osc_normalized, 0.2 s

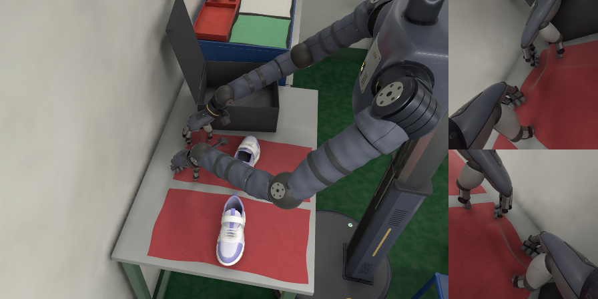R 623 -71 15, 1 1 -100, 91 41 1, 53, tips 14 12 124, 21 81 126, 4 78 125, -13 77 121, -27 79 109. L 615 86 15, 1 -1 -100, -81 59 -1, 51, tips 14 -12 124, 21 -79 126, 4 -78 125, -13 -78 122, -27 -87 110. Base. Camera 302 880 1055, 15 -66 -74, -97 -23 0

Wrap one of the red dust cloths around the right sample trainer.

[-0.013, 0.006, 0.001, 0.000, 0.000, 0.000, 0.07, 0.001, 0.015, 0.000, 0.000, -0.016, 0.000, 0.000, -0.019, 0.000, 0.000, -0.019, 0.000, 0.000, -0.018, 0.000, -0.007, -0.007, 0.000, 0.000, 0.000, 0.000, 0.11, -0.004, -0.018, -0.001, 0.000, 0.018, 0.000, 0.000, 0.020, 0.000, 0.000, 0.019, 0.000, 0.000, 0.000, 0.000, 0.000, 0.000, 0.000]
